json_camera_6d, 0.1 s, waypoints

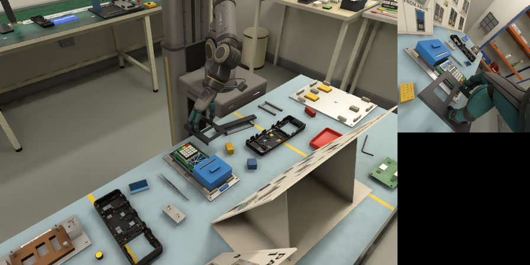R 16 -27 896, 2 77 64, -75 43 -50, 49, tips 13 9 104, 18 71 105, 3 71 105. Base. Camera 637, -2 -76 -64
{"arm": {"position": [0.016, -0.027, 0.896], "rotation": [0.657, 0.474, -0.585, -0.753, 0.432, -0.496], "gripper": 0.049, "thumb": [0.013, 0.009, 0.104], "index": [0.018, 0.071, 0.105], "middle": [0.003, 0.071, 0.105]}, "base": [0.000, 0.000, 0.000]}

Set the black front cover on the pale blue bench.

{"arm": {"position": [0.024, -0.020, 0.920], "rotation": [0.658, 0.477, -0.583, -0.753, 0.435, -0.494], "gripper": 0.035, "thumb": [0.013, 0.025, 0.102], "index": [0.018, 0.059, 0.104], "middle": [0.004, 0.064, 0.104]}, "base": [0.000, 0.000, 0.000]}
